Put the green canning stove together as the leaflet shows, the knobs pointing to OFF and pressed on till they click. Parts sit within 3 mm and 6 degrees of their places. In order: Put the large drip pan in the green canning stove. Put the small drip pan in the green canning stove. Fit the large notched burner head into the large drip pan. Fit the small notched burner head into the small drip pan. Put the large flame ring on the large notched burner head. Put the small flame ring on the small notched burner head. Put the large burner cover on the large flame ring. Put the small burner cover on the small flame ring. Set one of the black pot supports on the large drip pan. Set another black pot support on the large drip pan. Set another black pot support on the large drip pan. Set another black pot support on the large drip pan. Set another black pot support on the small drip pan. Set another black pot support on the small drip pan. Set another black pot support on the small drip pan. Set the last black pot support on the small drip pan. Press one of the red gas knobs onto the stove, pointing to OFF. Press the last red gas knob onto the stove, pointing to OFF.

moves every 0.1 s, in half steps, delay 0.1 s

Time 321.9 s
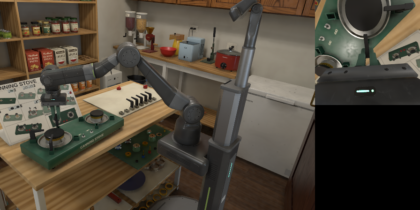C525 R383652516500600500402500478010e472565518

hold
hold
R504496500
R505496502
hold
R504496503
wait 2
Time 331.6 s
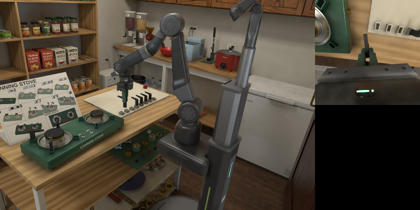C525 R459652580500600500539499592010e519533546

R469486399500480500500
R464486402500480500500
R459484402498480501500
R456486404498480501500
R452486405498478501500
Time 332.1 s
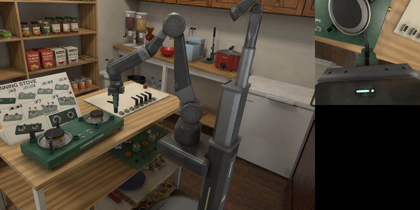C525 R450648553500600501521499598010e521532536

R448486410498480501500
R444486412498480501500
R442488413498480501500
R440488412500480500500
R437488415500482500500
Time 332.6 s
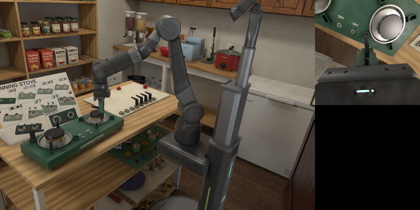C525 R435644528500600500501500600010e513534528

R438490417498482501500
R438494417498482501500
R439502419498482501500
R444520425498482501500
R455534438498484501500
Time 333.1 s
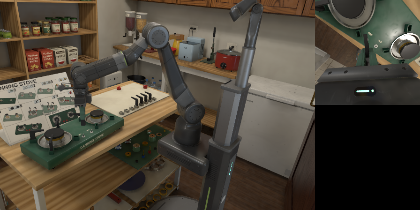C525 R417644505500600500484500599010e500542518

R472534463
R490528485
R501514497
R503504501500498500500
hold
